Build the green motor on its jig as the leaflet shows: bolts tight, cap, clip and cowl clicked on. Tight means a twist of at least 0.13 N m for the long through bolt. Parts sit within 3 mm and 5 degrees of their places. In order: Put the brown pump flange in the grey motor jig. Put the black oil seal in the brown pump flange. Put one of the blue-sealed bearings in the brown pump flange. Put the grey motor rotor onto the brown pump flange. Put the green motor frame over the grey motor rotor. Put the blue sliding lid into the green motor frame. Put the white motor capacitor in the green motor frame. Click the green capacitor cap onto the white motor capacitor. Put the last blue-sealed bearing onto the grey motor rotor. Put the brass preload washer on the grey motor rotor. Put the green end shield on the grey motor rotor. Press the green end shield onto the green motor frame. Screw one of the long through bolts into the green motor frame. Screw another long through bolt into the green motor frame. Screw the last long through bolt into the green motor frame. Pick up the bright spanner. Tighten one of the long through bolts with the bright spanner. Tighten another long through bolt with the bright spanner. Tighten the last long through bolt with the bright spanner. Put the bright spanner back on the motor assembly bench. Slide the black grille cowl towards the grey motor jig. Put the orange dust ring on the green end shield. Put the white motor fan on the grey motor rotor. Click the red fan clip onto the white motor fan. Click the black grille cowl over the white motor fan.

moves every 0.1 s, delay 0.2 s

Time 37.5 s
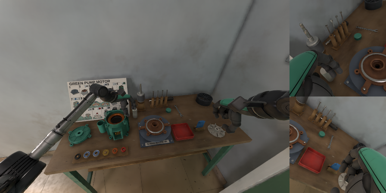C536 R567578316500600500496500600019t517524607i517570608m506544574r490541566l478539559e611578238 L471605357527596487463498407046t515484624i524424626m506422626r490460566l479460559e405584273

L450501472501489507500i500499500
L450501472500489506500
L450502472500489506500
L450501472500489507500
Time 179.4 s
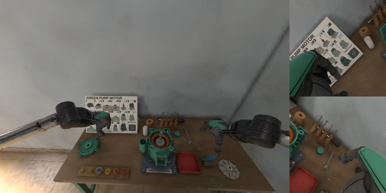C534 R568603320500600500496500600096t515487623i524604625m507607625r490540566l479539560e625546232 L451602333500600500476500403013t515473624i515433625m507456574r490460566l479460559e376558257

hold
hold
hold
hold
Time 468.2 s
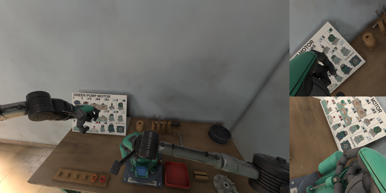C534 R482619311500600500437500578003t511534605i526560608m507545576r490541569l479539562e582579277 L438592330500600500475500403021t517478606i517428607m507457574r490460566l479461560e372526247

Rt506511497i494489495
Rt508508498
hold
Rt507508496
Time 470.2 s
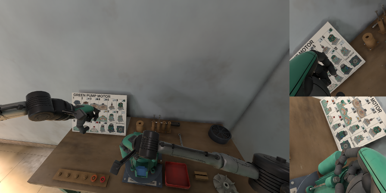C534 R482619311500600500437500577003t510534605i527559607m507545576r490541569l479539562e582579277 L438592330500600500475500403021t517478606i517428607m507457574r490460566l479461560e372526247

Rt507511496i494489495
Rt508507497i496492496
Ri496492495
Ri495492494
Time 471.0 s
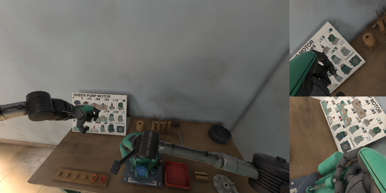C534 R482619311500600500437500578000t514536606i521556608m507545576r490541569l479539562e582579277 L438593330500600500475500403021t517478606i517428607m507457574r490460566l479461560e372526247

Ri501491495
hold
Rt502499500i499502500
Rt502497500i498505500
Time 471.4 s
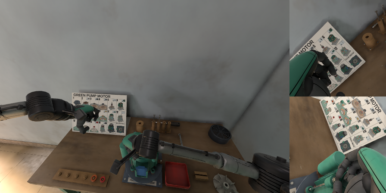C534 R482619311500600500437500578000t517536606i519556608m507545576r490541569l479539562e582579277 L438592330500600500475500403021t517478606i517428607m507457574r490460566l479461560e372526247

Ri499505500
Rt497498500i502503500
R500500500t493500500i507500500
Rt490501500i509497500
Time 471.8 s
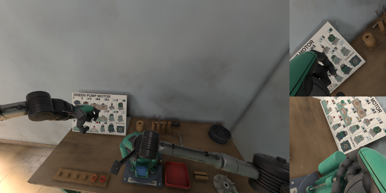C534 R482619311500600500437500578004t519533605i518561608m507545576r490541569l479539562e582579277 L438592330500600500475500403021t517478606i517428607m507457574r490460566l479461560e372526247

Rt492502500i507496500
Rt497504499i501494498
Rt503508498i496491497
Rt506512496i494489495
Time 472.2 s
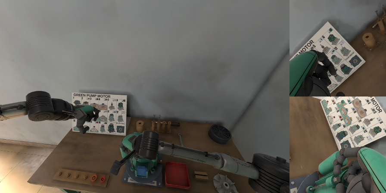C534 R482619311500600500437500577002t510534606i528558608m507545576r490541569l479539562e582579277 L438592330500600500475500403021t517478606i517428607m507457574r490460566l479461560e372526247

Rt507508497
Rt507508496
Rt507508496
Rt507508495i495492494
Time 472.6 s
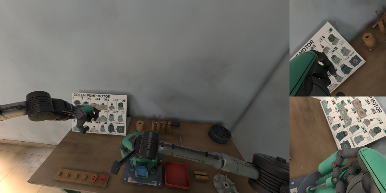C534 R482619311500600500437500577000t511537606i526553607m507545576r490541569l479539562e582579277 L438592330500600500475500403021t517478606i517428607m507457574r490460566l479461560e372526247

hold
Rt507509494
hold
Rt507510494
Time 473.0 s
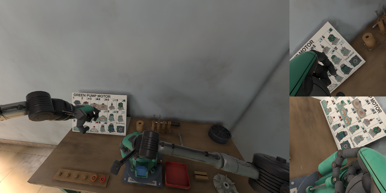C534 R482619311500600500437500577000t514536606i526554607m507545576r490541569l479539562e582579277 L438592330500600500475500403021t517478606i517428607m507457574r490460566l479461560e372526247

Ri494493495
Rt503499499i492503500
Rt502498499i494505500
Rt501497499i498505499
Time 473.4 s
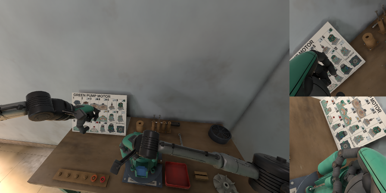C534 R482619311500600500437500578000t517536606i524555608m507545576r490541569l479539562e582579277 L438593330500600500475500403021t517478606i517428607m507457574r490460566l479461560e372526247

Rt498497500i501504500
Rt494499500i505501500
Rt490501500i508498500
Rt491502500i508497500
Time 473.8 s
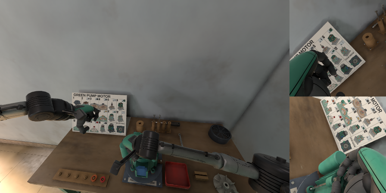C534 R482619311500600500437500578005t519533605i518561607m507545576r490541569l479539562e582579277 L438592330500600500475500403021t517478606i517428607m507457574r490460566l479461560e372526247

Rt495503500i504495499
Rt501507499i498493498
Rt506510497i494489496
Rt507511496i494490495
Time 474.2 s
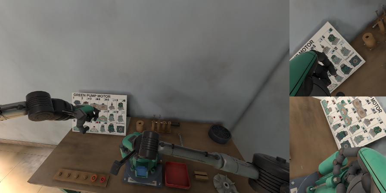C534 R482619311500600500437500577002t509535605i528558607m507545576r490541569l479539562e582579277 L438592330500600500475500403021t517478606i517428607m507457574r490460566l479461560e372526247

Rt508507497i496492496
Rt508508496
Ri499492495
Rt505509495i497491494
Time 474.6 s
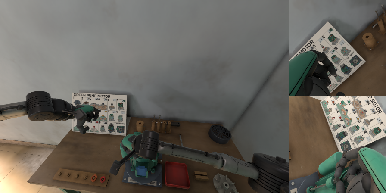C534 R482619311500600500437500578000t514537606i523556608m507545576r490541569l479539562e582579277 L438592330500600500475500403021t517478606i517428607m507457574r490460566l479461560e372526247

hold
Rt505509494
Rt506510494
hold
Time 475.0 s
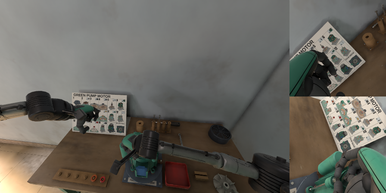C534 R482619311500600500437500578000t515537606i523556608m507545576r490541569l479539562e582579277 L438592330500600500475500403021t517478606i517428607m507457574r490460566l479461560e372526247

hold
Rt502498499i496503499
Rt502496499i495506499
Rt501496500i497505500
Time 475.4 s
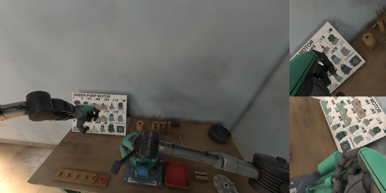C534 R482619311500600500437500578000t517536606i523556608m507545576r490541569l479539562e582579277 L438592330500600500475500403021t517478606i517428607m507457574r490460566l479461560e372526247

Rt496498500i502503500
Rt492500500i507499500
Rt490502501i509497500
Rt493502501i506496500
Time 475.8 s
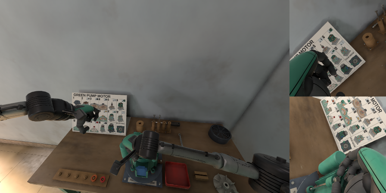C534 R482619311500600500437500578005t516533605i520561607m507545576r490541569l479539562e582579277 L438592330500600500475500403021t517478606i517428607m507457574r490460566l479461560e372526247

Rt499505500i500494499
Rt504509497i495490496
Rt507512496i494489495
Rt507507497
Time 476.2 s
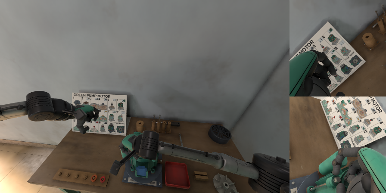C534 R482619311500600500437500578000t509535606i527557607m507545576r490541569l479539562e582579277 L438592330500600500475500403021t517478606i517428607m507457574r490460566l479461560e372526247

Rt507507496
hold
Rt506508496i495492494
Rt506508496
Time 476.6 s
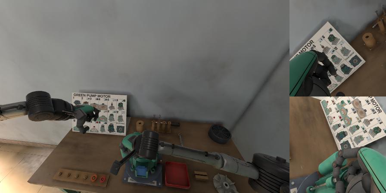C534 R482619311500600500437500577000t513537605i526554608m507545576r490541569l479539562e582579277 L438592330500600500475500403021t517478606i517428607m507457574r490460566l479461560e372526247

hold
Rt505509495
Rt504509495i499491494
Rt504509495
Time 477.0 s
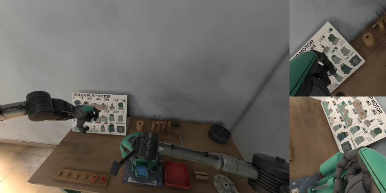C534 R482619311500600500437500577000t517537605i521555608m507545576r490541569l479539562e582579277 L438592330500600500475500403021t517478606i517428607m507457574r490460566l479461560e373526248

Rt500498500i498502499
Rt498496500i499505499
Rt497495500
Rt495497500i502504500
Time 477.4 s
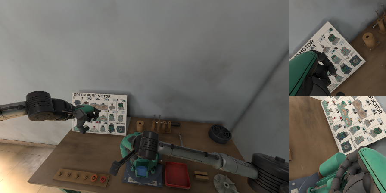C534 R482619311500600500437500577000t522537605i519557607m507545576r490541569l479539562e582579277 L438593330500600500475500403021t517478606i517428607m507457574r490460566l479461560e373526247

Rt493499500i506500500
Rt490501500i509498500
Rt491502500i507496500
Rt496504500i502495499
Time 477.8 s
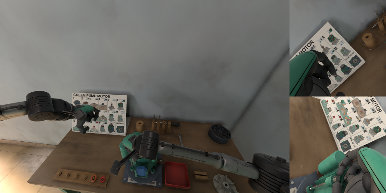C534 R482619311500600500437500578005t516533605i521561607m507545576r490541569l479539562e581579277 L438592330500600500475500403021t517478606i517428607m507457574r490460566l479461560e372526247

Rt502508498i497492497
Rt506511497i494489496
Rt508508497i495491496
R501501501
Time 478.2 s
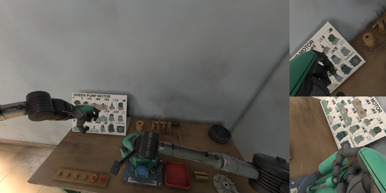C534 R482619311500600500437500578000t510538605i526555606m507545576r490541569l479539562e582579277 L438592330500600500475500403021t517478606i517428607m507457574r490460566l479461560e372526247

Rt508508496
Ri497491494
Rt506509495
Rt505510494
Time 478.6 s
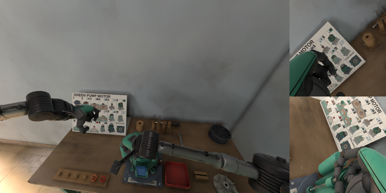C534 R482619311500600500437500577000t514536606i524556608m507545576r490541569l479539562e582579277 L438592330500600500475500403021t517478606i517428607m507457574r490460566l479461560e372526247

Rt505510494
hold
hold
Rt501499500i496501500
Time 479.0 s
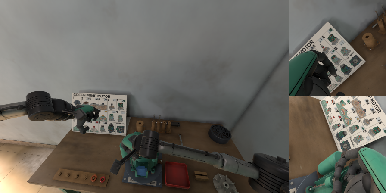C534 R482619311500600500437500578000t518536606i523556608m507545576r490541569l479539562e582579277 L438592330500600500475500403021t517478606i517428607m507457574r490460566l479461560e372526247

Rt501498499i495504499
Rt501497499i496506499
Rt499497500i499504500
Rt495499500i504501500
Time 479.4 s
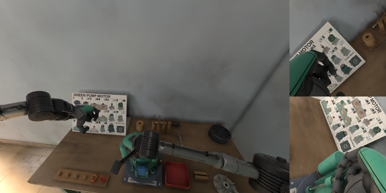C534 R482619311500600500437500578001t519535605i520557608m507545576r490541569l479539562e582579277 L438592330500600500475500403021t517478606i517428607m507457574r490460566l479461560e372526247

Rt491500500i508498500
Rt491502500i509496500
Rt494503501i505496500
Rt500506499i499493498
